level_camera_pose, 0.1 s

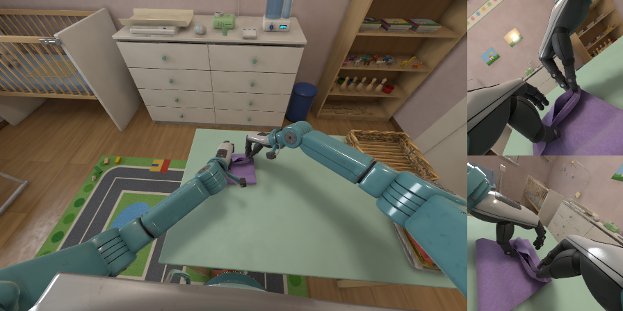R 60 541 421, -25 97 -8, -59 -9 80, 0, tips 14 42 126, 21 49 125, 2 51 127. L -13 558 420, 14 91 40, -6 41 -91, 49, tips 15 -15 124, 21 -79 125, 4 -79 125. Base. Camera 1375, 0 79 61, 100 0 0
R515635355475597492441491580000t500500500i500500500m500500500 L497640355514591540494541409049t500500500i500500500m500500500 B500500500

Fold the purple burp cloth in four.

Rt504531487i498481491m503488493 L495640356516592535486538408049
